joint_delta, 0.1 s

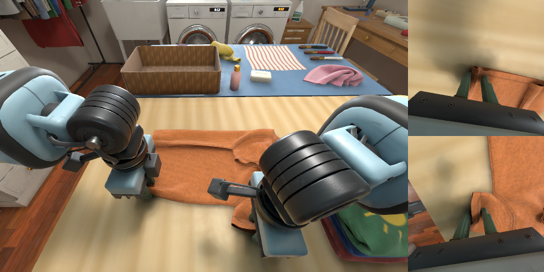R joints 126 31 -88 140 92 -92 19, 315 -101 814, 1 0 -100, 100 0 1, 26. L joints 128 39 -91 129 -87 90 -1, 393 132 814, -1 0 -100, 100 -1 -1, 24. Torso joints 274. Base. Camera 232 1 1173, 67 1 -74, 2 -100 0

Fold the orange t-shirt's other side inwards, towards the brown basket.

R498504498497496501493496 L498499499494497499495496 B500500500
